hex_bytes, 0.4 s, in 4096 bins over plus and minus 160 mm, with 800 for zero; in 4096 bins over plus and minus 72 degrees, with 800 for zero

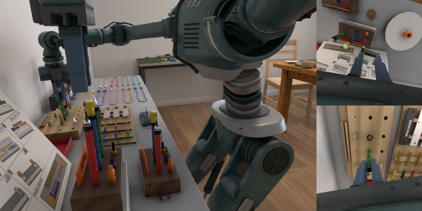R -382 225 865, 0 100 2, 89 -1 45, 12. L -111 63 328, -2 100 1, 16 2 -99, 27. Base. Camera 354, -1 30 95, 100 5 0

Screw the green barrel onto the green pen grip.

7FE8008047FF805D39FFF800800800800800800C22800800800
